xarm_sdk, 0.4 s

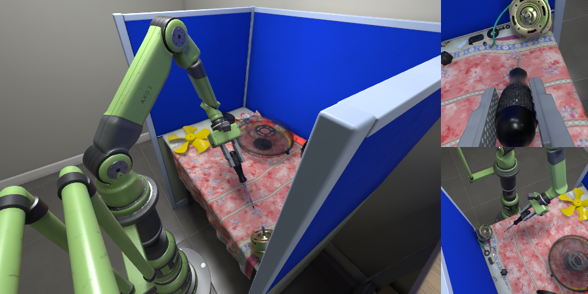R 351 -66 175, -1 -77 -64, -100 2 0, 31. Camera 47 -410 645, 42 63 -65, 83 -56 0
arm.set_servo_cartesian([350.6, -66.1, 175.1, 179.7, -50.0, -90.8])
arm.set_gripper_position(254)

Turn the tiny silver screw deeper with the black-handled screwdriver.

arm.set_servo_cartesian([384.0, -51.3, 125.6, 180.3, -49.9, -90.3])
arm.set_gripper_position(0)
